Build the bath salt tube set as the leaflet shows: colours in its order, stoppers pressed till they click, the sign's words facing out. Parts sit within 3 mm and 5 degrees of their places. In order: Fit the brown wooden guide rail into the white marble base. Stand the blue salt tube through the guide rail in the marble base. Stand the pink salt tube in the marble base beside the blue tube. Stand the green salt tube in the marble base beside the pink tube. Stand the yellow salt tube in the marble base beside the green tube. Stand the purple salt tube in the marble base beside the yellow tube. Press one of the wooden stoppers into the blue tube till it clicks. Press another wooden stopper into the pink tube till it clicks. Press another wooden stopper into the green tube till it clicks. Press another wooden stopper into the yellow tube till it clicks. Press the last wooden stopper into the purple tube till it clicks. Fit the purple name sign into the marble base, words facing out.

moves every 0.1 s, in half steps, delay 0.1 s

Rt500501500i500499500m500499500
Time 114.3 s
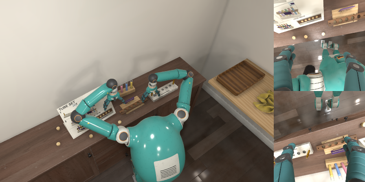C551 R536848510501600501406501466126t500425646i512574647m488574647e606803530 L465821470499600500594500534126t500575645i512426647m488426647e411791428

R496504502500504500500t500509500i500491500m500491500 L492504497500496500500
R490508503500510500500t500512500i500488500m500488500 L483510493500488500500e488518493
R481516506500520500500t500511499i500489499m500489499 L467520488500478500500e479534485
R473524510500528500500t500508499i500490499m500490499 L453528483500468500500e475542470
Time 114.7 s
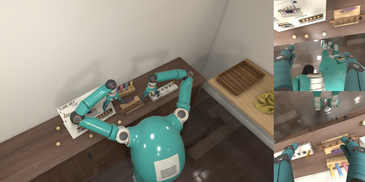C551 R535849511501600501404501472111t500435646i512563647m488563647e606803530 L462822469499600500592500539126t500575645i512426647m488426647e410793427

R466528512500534500500t500506500i500489500m500489500 L442532478500462500500e474546454
R462530512500538500500t500506500i500488500m500488500 L438534477500458500500e476548445
R462534515500540500500t500506500i500488500m500488500 L436536476500456500500
R462534515499542502500t500507500i500488500m500488500 L434536474500456500500
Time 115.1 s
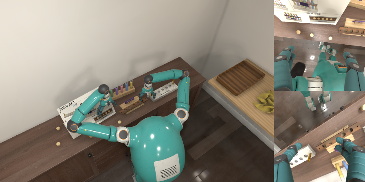C551 R527855513501600500400501498089t500444646i512550647m488550647e599803532 L450829464500600500577500564126t500575645i512426647m488426647e404803418

R461532513499542502500t500508500i500489500m500489500 L434536474500456500500
R461532513502540501500t500509500i500495500m500495500 L436538476499456502500
R462534515500540500500t500509500i500496500m500496500 L436538476499456502500
R462534515500540500500t500509500 L436536476500456500500
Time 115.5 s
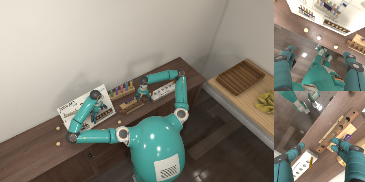C551 R519863516501600500404501528069t500453646i512539647m488539647e592806533 L436837459500600500552500586126t500575645i512426647m488426647e403812403

R462534515500540500500t500501500i500496500m500496500 L436536476500458500500
R461532513502540501500t500514498i500486498m500486498e466504500 L434536474500456500500e512530447
R461532513502540501500t500504500i500497500m500497500 L436536476500456500500e515524449
R461532513500542503500t500517497i500492498m500492498 L436536476500456500500e522510447
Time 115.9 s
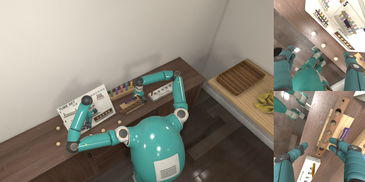C551 R510870520501600500417501556050t500464645i512531646m488531646e584808534 L422845454501600500521500598126t500575645i512426647m488426647e405819390

R463532513499540502500t500497501i500507501m500507501 L436538476499458502500e527496446
R466530512500536500500 L436536476499458502500e529488454
R472524512500530500500 L438534477500458503500e527488460
R480518507500522500500 L440532476502458501500
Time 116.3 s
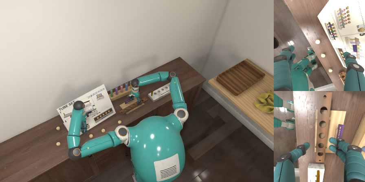C551 R503877522501600500436500577054t500464646i512535647m488535647e576810534 L408853448501600499489501599126t500575645i512426647m488426647e410819379

R489510505502512501500 L451528479500466500500
L465520487500476500500
L480512493500486503500
L492504497
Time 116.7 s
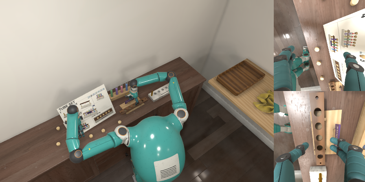C551 R501878523500600500443500582057t500463646i512537647m488537647e574811534 L399858445501600500467500594126t500575645i512426647m488426647e414818374

L498500499500500500500
hold
hold
R500502500 L502500501
R501514498
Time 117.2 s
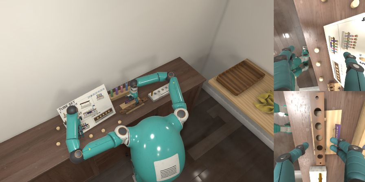C551 R501878523500600501442500582057t500463646i512537647m488537647e574811534 L398859444500600500466500594126t500575645i512426647m488426647e414818373

R501528498
R503540500
R503544500498498499500
R503542500
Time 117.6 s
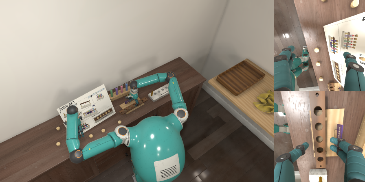C551 R501884523500600501442500582057t500463646i512537647m488537647e574814535 L398859444500600500466500594126t500575645i512426647m488426647e414818374

R500536500t500504500i500496500m500496500
R500530500t500505500i500495500m500495500
R500526500t500505500i500495500m500495500
R500516500t500506500i500495500m500495500
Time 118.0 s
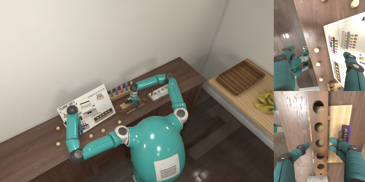C551 R501892523501600500442501581051t500465646i512534647m488534647e573818536 L398859444500600500466500594126t500575645i512426647m488426647e414818374

Rt500506500i500495500m500495500
Rt500506500i500495500m500495500
Rt500503500i500498500m500495500
Rt500508498i500494499m500494499
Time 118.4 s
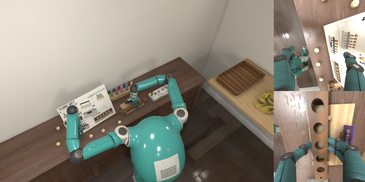C551 R501894523500600500442500581041t500471646i512529647m488529647e573820536 L398859444500600500466500594126t500575645i512426647m488426647e414818374

Rt500517495i500488497m500488497
Rt500523491i500482495m500483495
hold
Rt500523492i500481495m500481495
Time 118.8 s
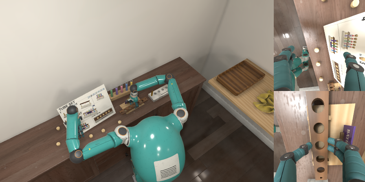C551 R501894523501600500442500581038t500473645i512529647m488528647e573820536 L398859444500600500466500594126t500575645i512426647m488426647e414818374

Rt500522492
R500498500m500481494
R500486500
R502470501
R506448505e514470495
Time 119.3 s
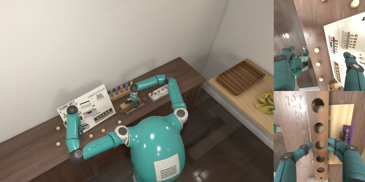C551 R501892523501600500442500581038t500473645i512529647m488528647e573819536 L398859444500600500466500594126t500575645i512426647m488426647e414818374

R515430511e523456492
R529418518500502500500
R540414527
R551420535
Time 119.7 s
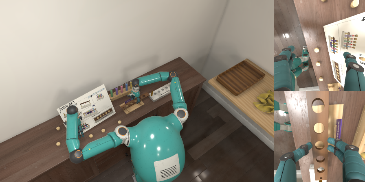C551 R506877526500600500442500582038t500473645i512529647m488528647e578811535 L398859444500600500466500594126t500575645i512426647m488426647e414818374

R561432542500500500500
R571454549
R580476553500502500500e578494492
R583496556e579502491
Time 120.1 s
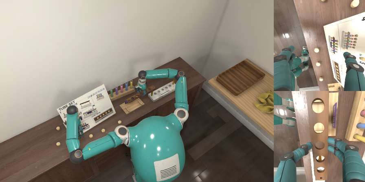C551 R520864535500600500442500582038t500473645i512529647m488528647e592807534 L398859444500600500466500594126t500575645i512426647m488426647e414818374

R585504557e574510490
R585510557e573516489
R585510557e568514485
R585512557501502498500e565514483
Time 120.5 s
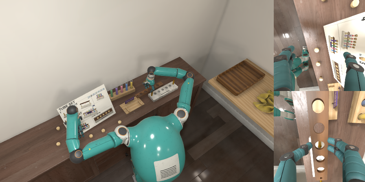C551 R538865548499600499443500582038t500473645i512529647m488528647e609808531 L398859444500600500466500594126t500575645i512426647m488426647e414818374

R585510560e557514482
R585510560e554512480
R583512556
R577510551
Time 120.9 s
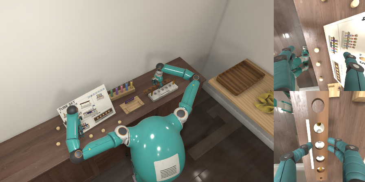C551 R557867560500600499444500583038t500473645i512529647m488528647e622811527 L398859444500600500466500594126t500575645i512426647m488426647e414818374

R569508545
R550504534
R531502522502502501500
R515502511
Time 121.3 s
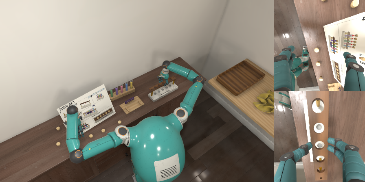C551 R570869569500600499444500583038t500473645i512529647m488528647e629814524 L398859444500600500466500594126t500575645i512426647m488426647e414818374

R505500504501500498500
hold
hold
hold
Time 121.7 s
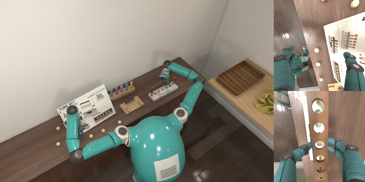C551 R571869570500600500444500583038t500473645i512529647m488528647e630814524 L398859444500600500466500594126t500575645i512426647m488426647e414818374

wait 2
R498502499
R500508497500500503500
R501512496
R501510496502500504500
R501510498
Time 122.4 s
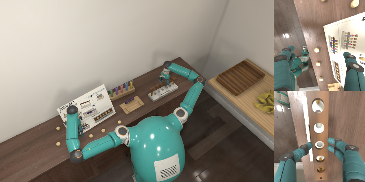C551 R571870569499600500444499583038t500473645i512529647m488528647e631815524 L398859444500600500466500594126t500575645i512426647m488426647e414818374

R500510500
R500512500
R500512500
R500510500
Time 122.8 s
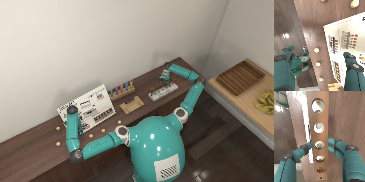C551 R571873569498600501444498583038t500473645i512529647m488528647e632815523 L398859444500600500466500594126t500575645i512426647m488426647e414818374

R500510500
R500510500
R500510500
R500510500
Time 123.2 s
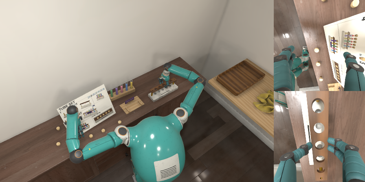C551 R571875569498600501444498583038t500473645i512529647m488528647e632816523 L398859444500600500466500594126t500575645i512426647m488426647e414818374

R500512500
R500510500
R500508500t500521493i500481494
hold
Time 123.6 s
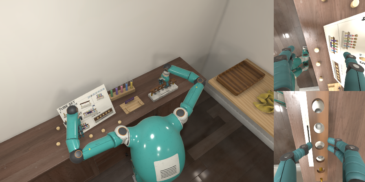C551 R571877569498600501444498583038t500473645i512529647m488528647e632817524 L398859444500600500466500594126t500575645i512426647m488426647e414818374

R500500500
hold
hold
hold
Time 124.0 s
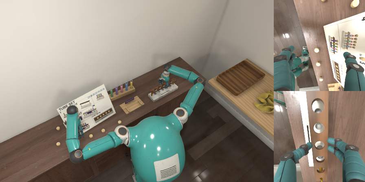C551 R571877569498600501444498583038t500473645i512528647m488528647e632817524 L398859444500600500466500594126t500575645i512426647m488426647e414818374

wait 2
R500500500t500514496i500488497m500488497
R500498500t500503499i500497499m500497499
Rt500499500i500501500m500501500
Rt500498500i500502500m500502500
Rt500497500i500503500m500503500
Rt500494500i500505500m500505500
Rt500493500i500506500m500506500
Ri500504500m500504500
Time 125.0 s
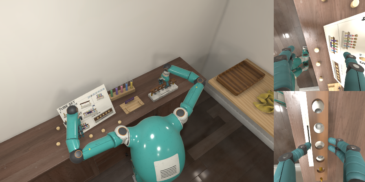C551 R571877569498600501444498583047t500468646i512532647m488532647e632817524 L398859444500600500466500594126t500575645i512426647m488426647e414818374

hold
R500498500
R500490500
R500478500
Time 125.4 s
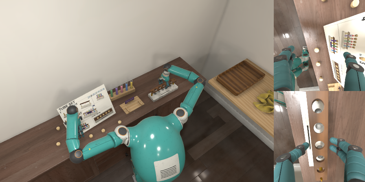C551 R571877569498600501444498583055t500463645i512536647m488536647e632817524 L398859444500600500466500594126t500575645i512426647m488426647e414818374

R500462500
R500448500
R500442500
R500442500
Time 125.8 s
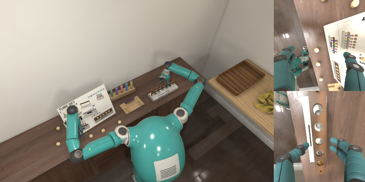C551 R571869569498600501444498583055t500463645i512536647m488536647e632815523 L398859444500600500466500594126t500575645i512426647m488426647e414818374

R500456500
R500472500
R500486500
hold
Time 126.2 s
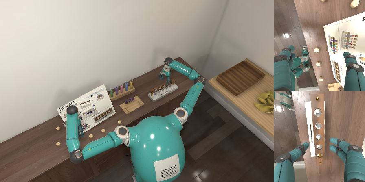C551 R571859569498600501444498583055t500463645i512536647m488536647e631812523 L398859444500600500466500594126t500575645i512426647m488426647e414818374

hold
hold
B500502502
B500506506
B499513513
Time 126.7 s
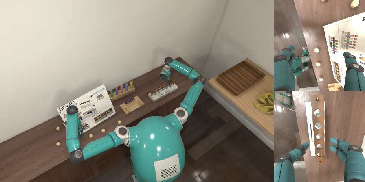C551 R570859569498600501444498583055t500463645i512536647m488536647e630812523 L398858444500600500466500594126t500575645i512426647m488426647e414818373

B498520520
B498526525
B498529529
B498532532
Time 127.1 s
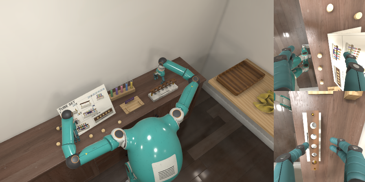C551 R555859567498600501440498580055t500463645i512536647m488536647e617812525 L390859433500600500461500592126t500575645i512426647m488426647e409818363

B497534534
B497534535
B497532533
B498530530
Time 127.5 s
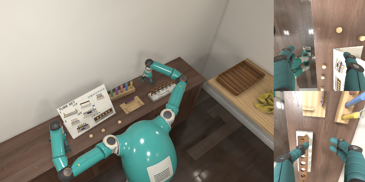C551 R526859561498600501432498573055t500463645i512536647m488536647e593812525 L376859411500600500452500588126t500575645i512426647m488426647e403818344

B498525525
B499520520
B499514514
B500507507
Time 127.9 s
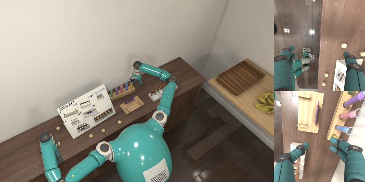C551 R505859555498600500426498568055t500463645i512536647m488536647e574812524 L366859393500600500445500584126t500575645i512426647m488426647e398818328

hold
hold
hold
hold
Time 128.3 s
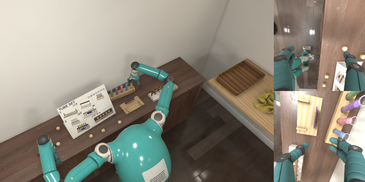C551 R502859554498600500426498567055t500463645i512536647m488536647e571812524 L365859391500600500444500583126t500575645i512426647m488426647e398818326

R497500500t500501500i500499500m500499500
R489500506500504500500t500509500i500491500m500491500
R477498514499512498500t500503500i500498500m500498500
R459494526499520498500t500510498i500492499m500492499
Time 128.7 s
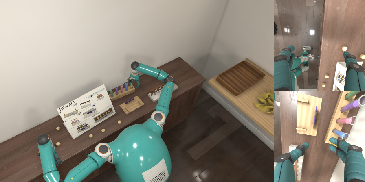C551 R501859554498600500426498568051t500465646i512534647m488534647e570812525 L365859391500600500444500583126t500575645i512426647m488426647e398818326

R443494534500526497500t500505500i500495500m500495500
R435494538500530497500
R438494538500530497500t500502500i500497500m500498500
R452494530502522499500t500512497i500491498m500491498
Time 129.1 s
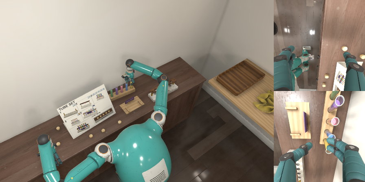C551 R490857561499600500440500580037t500473645i512527647m488527647e556812528 L365859391500600500444500583126t500575645i512426647m488426647e398818326

R468496518500514500500t500504499i500497499m500497499
R485498510500508500500t500498501i500501501m500500501
Rt500494502i500503501m500503501
hold
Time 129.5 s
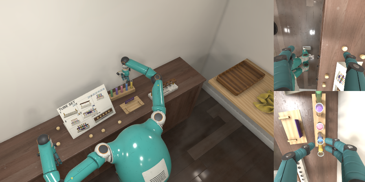C551 R482857566500600499450501587028t500478644i512523646m488523646e545812529 L365859391500600500444500583126t500575645i512426647m488426647e398818326

hold
hold
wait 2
R503510500
R506522501
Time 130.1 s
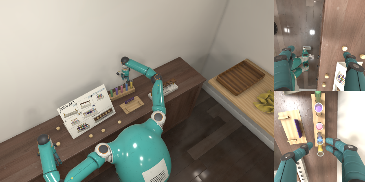C551 R482857566500600500450500587033t500474646i512525646m488525646e545812529 L365859391500600500444500583126t500575645i512426647m488426647e398818326

R507532502e514508501
R507534502e516508500
R503534500e511510501
R500532500t500504500i500496500m500496500
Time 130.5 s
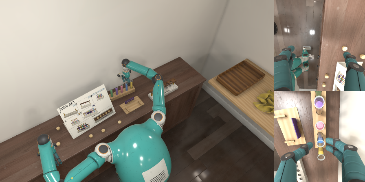C551 R484864566500600500450500587033t500474646i512525646m488525646e548814529 L365859391500600500444500583126t500575645i512426647m488426647e398818326

R500526500t500505500i500495500m500495500
R503524500t500505500
R500512500t500505500i500495500m500495500
R500504500t500505500i500495500m500495500
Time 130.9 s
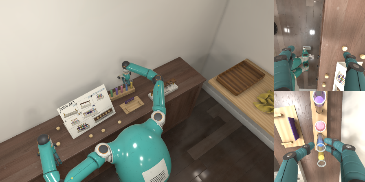C551 R484869566500600500450500587024t500479646i512520646m488520646e549816530 L365859391500600500444500583126t500575645i512426647m488426647e398818326

Rt500505500i500495500m500495500
Rt500501500i500495500m500499500
Ri500495500m500501500
Rt500503499i500499500m500497499
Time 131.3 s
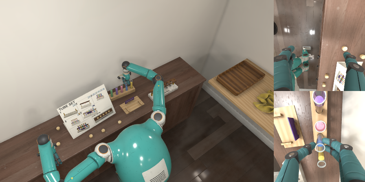C551 R484869566500600500450500587017t500482646i512515647m488518647e549817530 L365859391500600500444500583126t500575645i512426647m488426647e398818326

Rt500509497i500497498m500493498
Rt500512496i500495498m500491498
Rt500510496i500494497
hold
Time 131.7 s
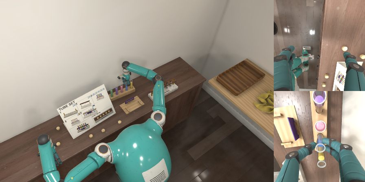C551 R484869566500600500450500587015t500484645i512515646m488517647e549817530 L365859391500600500444500583126t500575645i512426647m488426647e398818326

R500496500i500494498m500491497
R500478500
R500454497
R505424488
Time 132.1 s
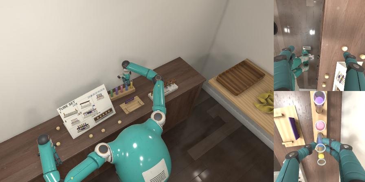C551 R484866566500600500450500587014t500484645i512515646m488517647e549816530 L365859391500600500444500583126t500575645i512426647m488426647e398818326

R515404477t500509497
R536400459500498500500t500511496i500493497m500490496e539456481
R559410449t500512495i500492497m500489496e560458479
R583434459500498500500i500491497m500488496
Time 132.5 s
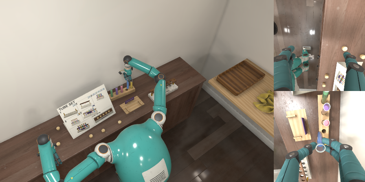C551 R489847559500600500450500586014t500484645i512514646m488517647e552809527 L365859391500600500444500583126t500575645i512426647m488426647e398818326

R602460483500496500500
R617484509
R622498528499498498500
R624506537499498498500
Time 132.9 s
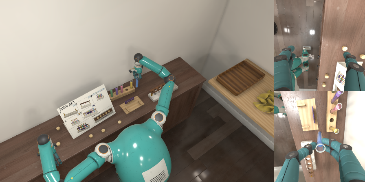C551 R512839557500600501448499585014t500485645i512514646m488517647e570807522 L365859391500600500444500583126t500575645i512426647m488426647e398818326

R624508540
R624508540500498500500
R623508538502496499500
R623508538
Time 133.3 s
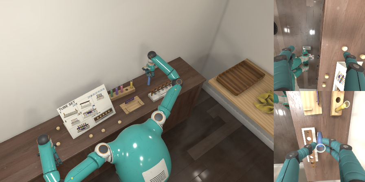C551 R539841566499600500447500584014t500485645i512514646m488517647e586810517 L365859391500600500444500583126t500575645i512426647m488426647e398818326

R624508540
R624508540502498499500
R623508541
R617508538502498499500
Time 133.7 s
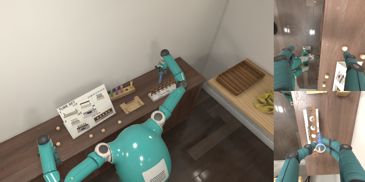C551 R566843574500600500445500584014t500485645i512514646m488517647e594813512 L365859391500600500444500583126t500575645i512426647m488426647e398818326

R607508536
R583506528502498499500
R555504519e491494505
R527500511
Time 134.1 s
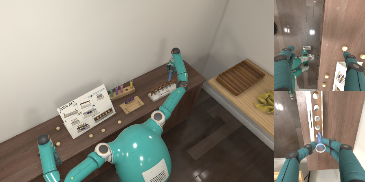C551 R587844581499600500444500583014t500485645i512514646m488517647e595814511 L365859391500600500444500583126t500575645i512426647m488426647e398818326

R508498504
hold
hold
hold
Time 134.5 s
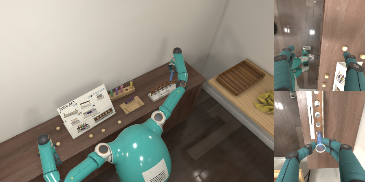C551 R589844582500600500444500583014t500485645i512514646m488517647e594813512 L365859391500600500444500583126t500575645i512426647m488426647e398818326

hold
hold
R503508495502500499500
R506516492503500497500
R505520493
